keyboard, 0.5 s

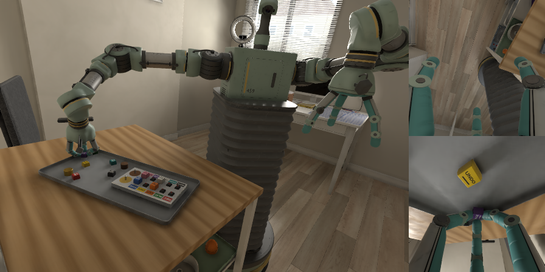R -426 393 752, -17 90 40, -97 -22 6, 13, tips 0 -16 146, 15 11 146, -7 5 142. L 346 144 507, 0 100 0, -99 0 -15, 142, tips 0 82 147, 71 -41 147, -71 -41 147. Base. Camera 419, 3 35 93, 100 -10 0

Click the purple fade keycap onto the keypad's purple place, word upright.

R> d24 r25 s12 e10 x12
